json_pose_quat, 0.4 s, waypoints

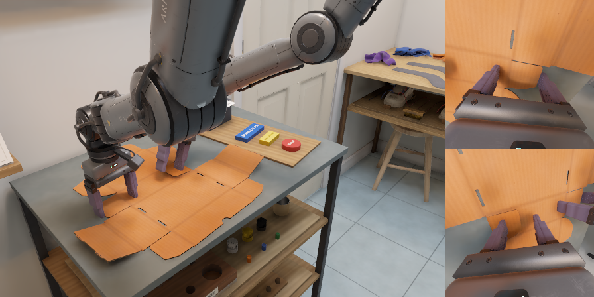R 507 -50 30, 0 38 -92, -1 92 38, 55. L 507 119 14, 0 -3 -100, 0 100 -3, 82. Base. Camera -131 468 522, 58 -66 -48, -76 -65 -2
{"right": {"position": [0.507, -0.050, 0.030], "rotation": [0.000, 0.005, -0.981, -0.194], "gripper": 0.055}, "left": {"position": [0.507, 0.119, 0.014], "rotation": [0.000, -0.002, 1.000, -0.015], "gripper": 0.082}, "base": [0.000, 0.000, 0.000]}

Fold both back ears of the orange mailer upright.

{"right": {"position": [0.506, -0.053, 0.023], "rotation": [0.000, 0.003, -0.981, -0.193], "gripper": 0.056}, "left": {"position": [0.505, 0.108, 0.013], "rotation": [0.002, 0.002, 1.000, 0.016], "gripper": 0.080}}
